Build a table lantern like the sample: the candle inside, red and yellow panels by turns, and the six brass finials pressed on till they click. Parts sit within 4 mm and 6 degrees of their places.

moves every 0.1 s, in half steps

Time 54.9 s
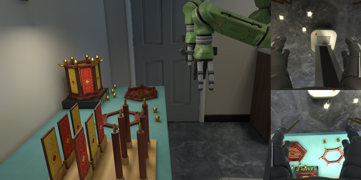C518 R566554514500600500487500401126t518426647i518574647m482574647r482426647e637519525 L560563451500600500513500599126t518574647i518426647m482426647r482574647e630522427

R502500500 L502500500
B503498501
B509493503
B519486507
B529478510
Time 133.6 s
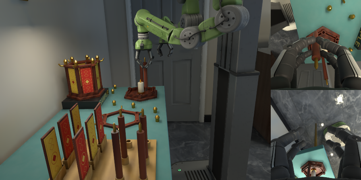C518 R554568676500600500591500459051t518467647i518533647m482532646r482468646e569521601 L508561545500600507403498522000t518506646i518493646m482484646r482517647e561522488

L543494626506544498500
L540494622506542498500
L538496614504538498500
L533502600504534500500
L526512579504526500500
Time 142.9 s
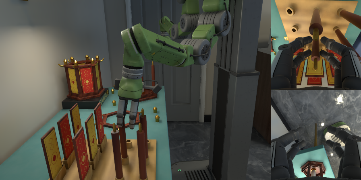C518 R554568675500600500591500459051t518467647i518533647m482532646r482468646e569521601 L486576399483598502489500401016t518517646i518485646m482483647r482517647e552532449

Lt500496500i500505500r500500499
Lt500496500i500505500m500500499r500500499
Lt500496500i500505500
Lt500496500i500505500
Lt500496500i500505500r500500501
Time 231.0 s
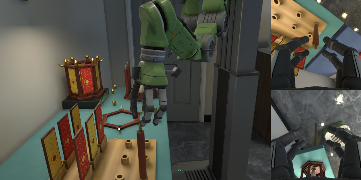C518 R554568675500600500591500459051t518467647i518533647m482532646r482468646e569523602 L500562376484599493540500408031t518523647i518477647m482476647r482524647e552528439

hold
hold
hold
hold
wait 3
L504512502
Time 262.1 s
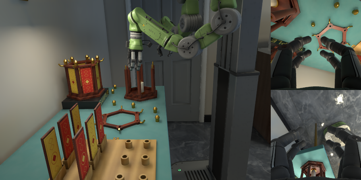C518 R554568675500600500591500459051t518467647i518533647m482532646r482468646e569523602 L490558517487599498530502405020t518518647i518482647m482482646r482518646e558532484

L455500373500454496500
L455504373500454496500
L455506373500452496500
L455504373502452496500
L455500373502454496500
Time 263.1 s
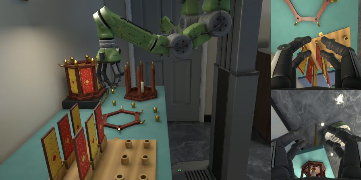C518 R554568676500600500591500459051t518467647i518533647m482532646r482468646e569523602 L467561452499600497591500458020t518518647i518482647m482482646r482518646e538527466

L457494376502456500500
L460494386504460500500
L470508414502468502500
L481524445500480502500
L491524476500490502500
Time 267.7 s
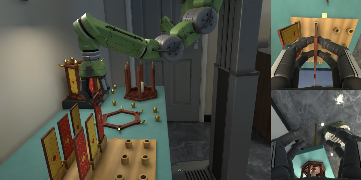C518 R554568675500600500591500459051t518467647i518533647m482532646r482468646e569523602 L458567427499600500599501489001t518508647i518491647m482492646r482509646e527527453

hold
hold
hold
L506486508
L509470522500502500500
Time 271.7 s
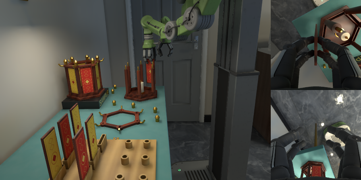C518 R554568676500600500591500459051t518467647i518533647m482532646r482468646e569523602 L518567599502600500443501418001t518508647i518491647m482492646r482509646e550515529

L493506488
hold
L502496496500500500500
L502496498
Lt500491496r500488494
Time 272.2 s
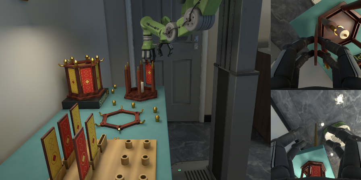C518 R554568676500600500591500459051t518467647i518533647m482532646r482468646e569523602 L517568597502600500440501420001t518508647i518491647m482492646r482509646e550516528

hold
L499500490
L493502484
L487504475
L484504471
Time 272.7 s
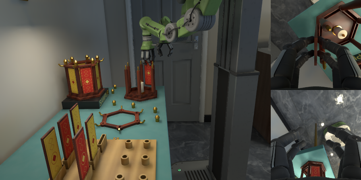C518 R554568676500600500591500459051t518467647i518533647m482532646r482468646e569523602 L515569595502600500440501420001t518508647i518491647m482492646r482509646e549518526

L485504473
L489502481
L497506490
L500512494
L502522496
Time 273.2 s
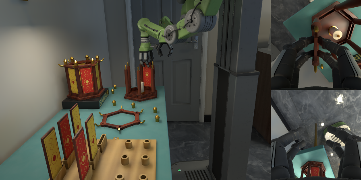C518 R554568676500600500591500459051t518467647i518533647m482532646r482468646e569523602 L512571591502600500440501420001t518508647i518491647m482492646r482509646e549520524

L502526498
L502522498
L502516498
hold
hold
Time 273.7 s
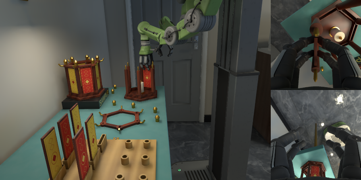C518 R554568676500600500591500459051t518467647i518533647m482532646r482468646e569523602 L512576591502600500440501420001t518508647i518491647m482492646r482509645e549521524

hold
Lt500495498i500508497m500507497r500494498
Lt500501500i500501500m500501500r500499500
Li500499500m500499500r500501500
Lt500501500i500498500m500498500r500501500
L502502496t500502500i500498500m500498500r500502500
Lt500503500i500497500m500497500r500503500
Lt500508500i500492500m500493500r500508500
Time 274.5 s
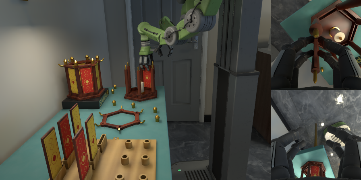C518 R554568676500600500591500459051t518467647i518533647m482532646r482468646e569523602 L512576591502600500440501420007t518512647i518489647m482489647r482512646e549521523

Li500493499m500493500
Lr500504501
hold
L502490498
L502474498
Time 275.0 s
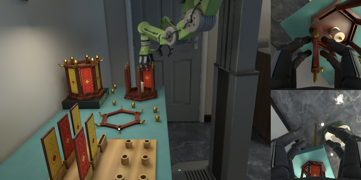C518 R554568676500600500591500459051t518467647i518533647m482532646r482468646e569523602 L512576591502600500440501420021t518518647i518482646m482482647r482518647e549521523

L502452498
L502428498
L500420492500498500500
L495426482500494500500
L484446459498486500500
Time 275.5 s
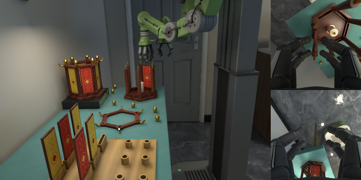C518 R554568676500600500591500459051t518467647i518533647m482532646r482468646e569523602 L511559590501600501441501419021t518518647i518482646m482482647r482518647e548515524

L466462428498474498500
L453480401498464498500
L446492385498458498500
L446500381498456498500
L446500381498456498500
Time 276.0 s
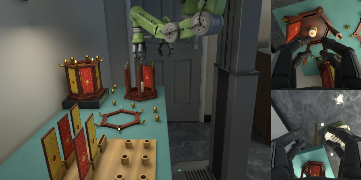C518 R554568675500600500591500459051t518467647i518533647m482532646r482468646e569523602 L500554566502600501469502405021t518518647i518482646m482482647r482518647e546517509

L448500381498456500500
L448500381498456500500
L448502379498456500500
L448504377498456502500
L450508377496456502500
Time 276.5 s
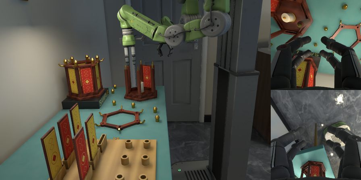C518 R554568676500600500591500459051t518467647i518533647m482532646r482468646e569523602 L486554535502600502507502400021t518518647i518482646m482482647r482518647e545519494

L450512379496456502500
L450512381498456502500
L448510381498456502500
L446508381498456502500
L446506383498456502500
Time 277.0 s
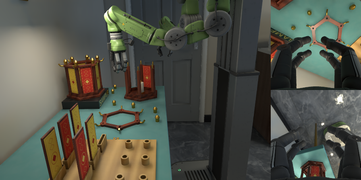C518 R554568676500600500591500459051t518467647i518533647m482532646r482468646e569523602 L472557505501600501545501411021t518518647i518482646m482482647r482518647e541522483

L446504383498456500500
L444502383498458500500
L444506383498458502500
L444508383498456502500
L446508383498456502500
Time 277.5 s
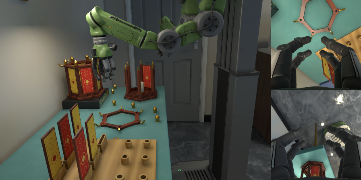C518 R554568676500600500591500459051t518467647i518533647m482532646r482468646e569523602 L457559474501600501576500435021t518518647i518482646m482482647r482518647e529523473

L446506385500456502500
L446502385500456502500
L446496383498456502500
L446494385498458502500
L446498387498458502500
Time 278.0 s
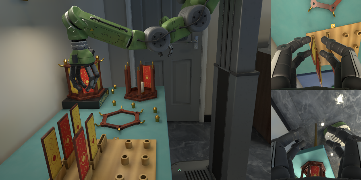C518 R554568676500600500591500459051t518467647i518533647m482532646r482468646e569523602 L443560444501600501595499470021t518518647i518482646m482482647r482518647e515518459

L455508405498464502500
L467522434500474502500
L482526463500486504500
L493516488
L500506500498500502500
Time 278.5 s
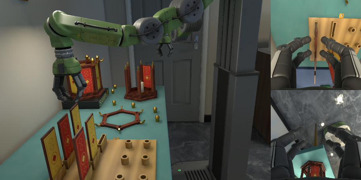C518 R554568675500600500591500459051t518467647i518533647m482532646r482468646e569523602 L435564429500600501599500489021t518518647i518482646m482482647r482518647e508510451

hold
hold
hold
hold
L502512498
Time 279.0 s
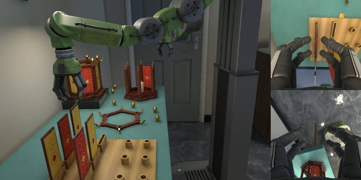C518 R554568675500600500591500459051t518467647i518533647m482532646r482468646e569523602 L435564429500600500599500489021t518518647i518482646m482482647r482518647e508510452

L504526498
L504544498
L504554498
L504550498
L504536500
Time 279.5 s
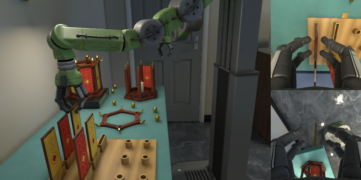C518 R554568675500600500591500459051t518467647i518533647m482532646r482468646e569523602 L435575429500600500599500489021t518518647i518482646m482482647r482518647e509512452

L502518500500500502500
L502504500
hold
Lt500496500i500502500m500503500r500496500
Lt500494500i500504500m500505500r500494500
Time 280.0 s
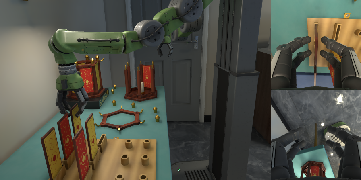C518 R554568675500600500591500459051t518467647i518533647m482532646r482468646e569523602 L435578429500600500599500489020t518518647i518482646m482482647r482517647e509513452

Li500504500m500505500
Lt500494499i500504500m500505500r500494499
Lt500494500i500504501m500505500r500494500
Lt500494500i500504500m500505500r500494500
Lt500495500i500505500m500505500r500495500
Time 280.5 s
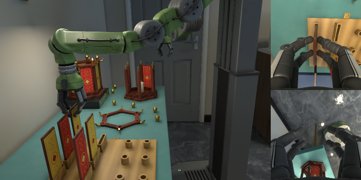C518 R554568675500600500591500459051t518467647i518533647m482532646r482468646e569523602 L435578429500600500599500489005t518508647i518487647m482489647r482509647e509513452

Lt500500499i500506500m500501500r500499500
Lt500497499i500503499m500505498r500496498
Lt500494497i500508496m500510495r500491495
Lt500489496i500511494m500514494r500485493
Lt500489495i500513494m500515493r500485493
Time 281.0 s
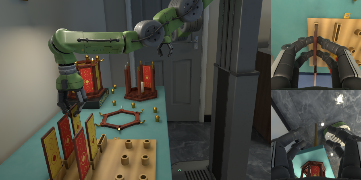C518 R554568675500600500591500459051t518467647i518533647m482532646r482468646e569523602 L435578429500600500599500489001t518507647i518490646m482490647r482507647e509513452

L504496498
L504488498t500491496
L502476500
L502458500
L504448500
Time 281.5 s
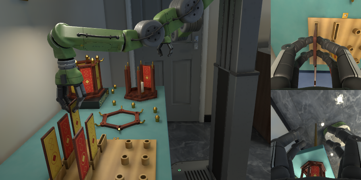C518 R554568675500600500591500459051t518467647i518533647m482532646r482468646e569523602 L435572429499600500599501489001t518507647i518490646m482490647r482507647e509513452

L504454500
L502468500
L502482498
hold
hold
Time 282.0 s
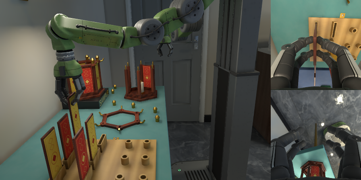C518 R554568675500600500591500459051t518467647i518533647m482532646r482468646e569523602 L435566429500600500599500489001t518507647i518490646m482490647r482507647e509511452

hold
L506484506
L509470519500502500500
L521464549502508500500
L536472582502514500500
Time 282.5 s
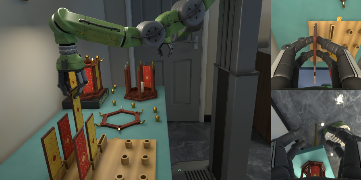C518 R554568675500600500591500459051t518467647i518533647m482532646r482468646e569523602 L438561436499600501599501486001t518507647i518490646m482490647r482507647e510513454

L544480607502518500500
L548488619500520498500
L551490625500520498500
L550488623502520498500
L550482621504520498500
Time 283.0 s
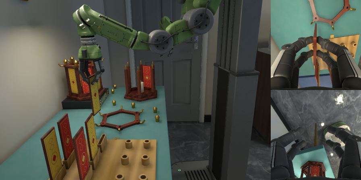C518 R554568676500600500591500459051t518467647i518533647m482532646r482468646e569523602 L449557466499600501595501469001t518507647i518490646m482490647r482507647e521523468

L550478621502518498500
L552476621502518498500
L552476621502518498500
L550480621502516498500
L550482621502516498500
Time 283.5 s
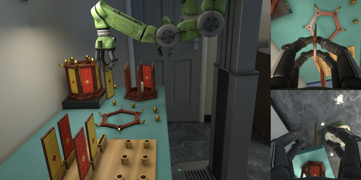C518 R554568676500600500591500459051t518467647i518533647m482532646r482468646e569523602 L462552498499600502589501455001t518507647i518490646m482490647r482507647e532518481

L550486621502516498500
L552490621502516498500
L552494619502514498500
L554494619502514498500
L554494617502514498500
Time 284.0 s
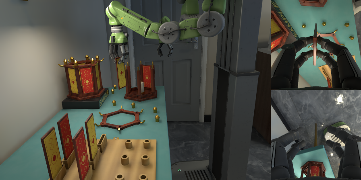C518 R554568676500600500591500459051t518467647i518533647m482532646r482468646e569523602 L475550530501600502582500443001t518507647i518490646m482490647r482507647e537515493

L554492617504514500500
L554486617504514500500
L554482617504516498500
L554482617504518496500
L550486615504522498500
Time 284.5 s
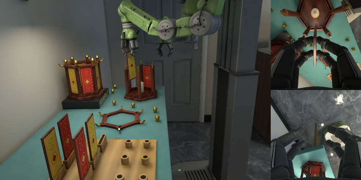C518 R554568676500600500591500459051t518467647i518533647m482532646r482468646e569523602 L488546561503600504573500432001t518507647i518490646m482490647r482507647e539513507

L544506612502530500500
L536530606502538502500
L523564589500544504500
L512586567500544506500
L504588540500536506500
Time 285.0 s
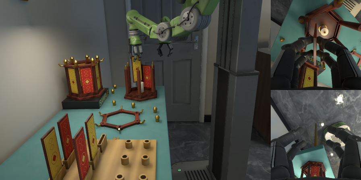C518 R554568676500600500591500459051t518467647i518533647m482532646r482468646e569523602 L495560585501600501545500411001t518507647i518490646m482490647r482507647e539516523

L501572518502522506500
L498546502502510504500
L500520496
hold
hold
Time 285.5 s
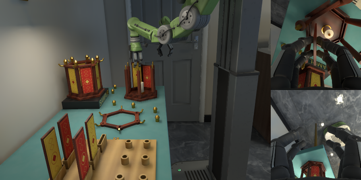C518 R554568675500600500591500459051t518467647i518533647m482532646r482468646e569523602 L494569586500600501539501408001t518507647i518490646m482490647r482507647e540519524

L500500498
hold
hold
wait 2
L502498496
L502498496i500514494r500487495
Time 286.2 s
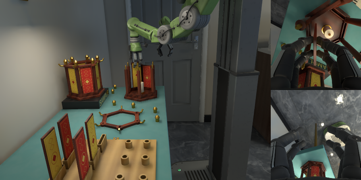C518 R554568676500600500591500459051t518467647i518533647m482532646r482468646e569523602 L494569586499600501539501408001t518507647i518490646m482490647r482507647e540519524

hold
hold
L502498504
L499500512
L493502520
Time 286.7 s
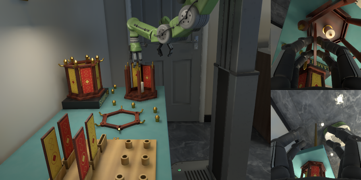C518 R554568676500600500591500459051t518467647i518533647m482532646r482468646e569523602 L494569588500600501539501408001t518507647i518490646m482490647r482507647e539518525

L491502526
L493502524
L495502518
L498506508
L500510500
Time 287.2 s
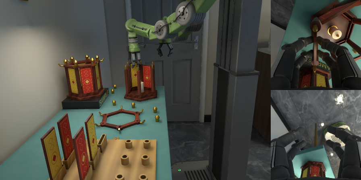C518 R554568676500600500591500459051t518467647i518533647m482532646r482468646e569523602 L491571593500600501539501408001t518507647i518490646m482490647r482507647e537513529

L502520496
L502524496
L502522498
L502516498
Lm500514494r500486494
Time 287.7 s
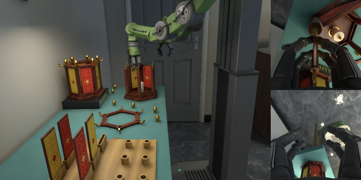C518 R554568676500600500591500459051t518467647i518533647m482532646r482468646e569523602 L491576593500600501539501408001t518507647i518490646m482490647r482507647e537514529

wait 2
Lt500495498i500507497m500507497r500493497
L502502496t500499500i500501500m500501500r500500501
Lt500501500i500499500m500499500r500501500
Lt500502500i500499500m500499500r500502500
Lt500502499i500498499m500498499r500502499
